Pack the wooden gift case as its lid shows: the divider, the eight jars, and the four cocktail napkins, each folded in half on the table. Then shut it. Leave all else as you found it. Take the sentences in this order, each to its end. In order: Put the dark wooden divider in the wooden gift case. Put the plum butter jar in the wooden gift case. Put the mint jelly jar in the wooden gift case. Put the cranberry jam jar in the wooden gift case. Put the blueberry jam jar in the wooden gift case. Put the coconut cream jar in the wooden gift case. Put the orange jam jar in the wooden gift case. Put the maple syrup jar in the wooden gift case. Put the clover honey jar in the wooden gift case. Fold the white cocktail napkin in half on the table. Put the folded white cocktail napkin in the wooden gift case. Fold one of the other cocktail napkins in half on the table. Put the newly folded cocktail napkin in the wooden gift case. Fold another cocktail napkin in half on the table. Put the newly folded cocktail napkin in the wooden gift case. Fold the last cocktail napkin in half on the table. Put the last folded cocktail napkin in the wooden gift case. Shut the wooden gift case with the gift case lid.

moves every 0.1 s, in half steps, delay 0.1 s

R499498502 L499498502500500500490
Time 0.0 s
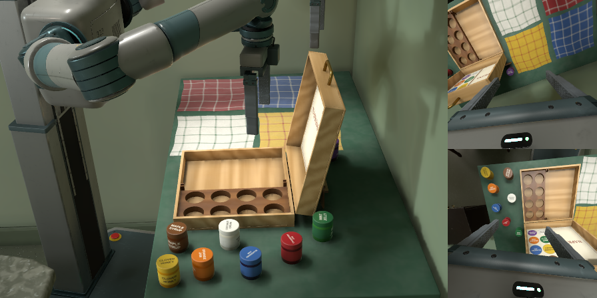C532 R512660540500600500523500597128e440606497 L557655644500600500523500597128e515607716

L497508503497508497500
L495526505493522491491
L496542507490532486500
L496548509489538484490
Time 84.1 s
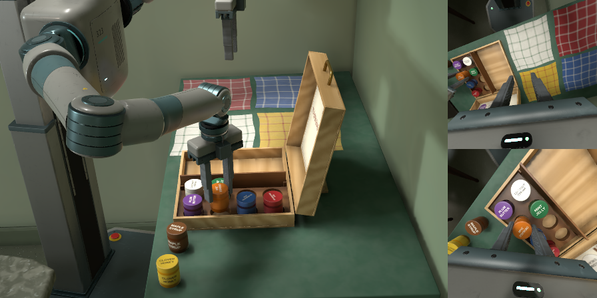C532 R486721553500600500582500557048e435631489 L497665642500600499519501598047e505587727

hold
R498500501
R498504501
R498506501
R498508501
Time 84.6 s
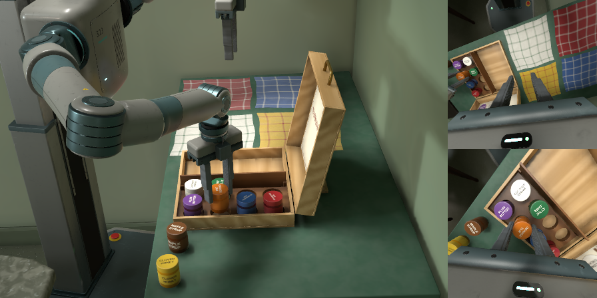C532 R486722553500600500582500557048e435631489 L497665642500600499519501598047e505587727

R498510501
R498514501
R499516502
R499516502
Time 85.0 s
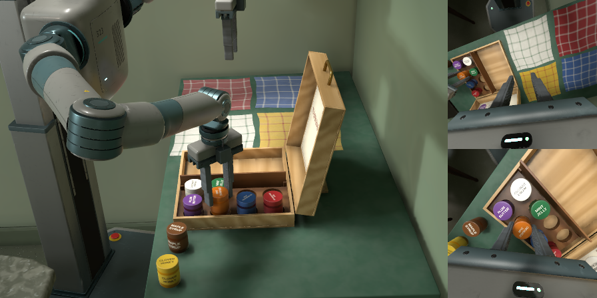C532 R486724552500600500582500557048e435633489 L497665642500600499519501598047e505587727

R499516502
R498516501e507504504
hold
R498504501
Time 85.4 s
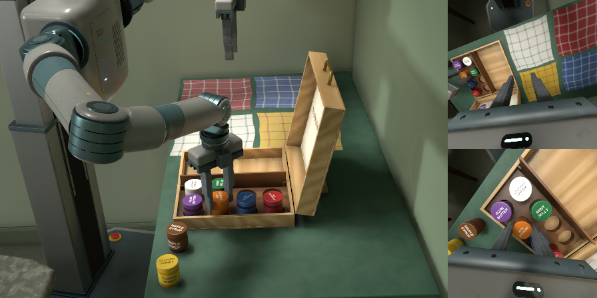C532 R486727552500600500582500557048e436634489 L497665642500600499519501598047e505587727

hold
hold
hold
R499498502500500500510
R499498502500500500507
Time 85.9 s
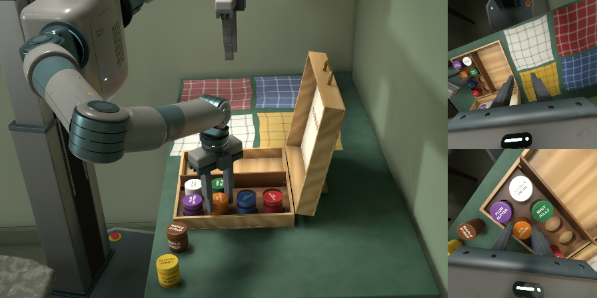C532 R486728552500600500582500557048e436634489 L497665642500600499519501598047e505587727

hold
hold
R498494501
R498480501
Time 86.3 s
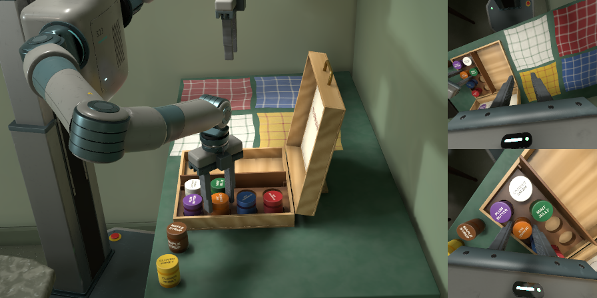C532 R486728552500600500582500557055e436634489 L497665642500600499519501598047e505587727

R499464502
R499452502
R499450502
R498464501
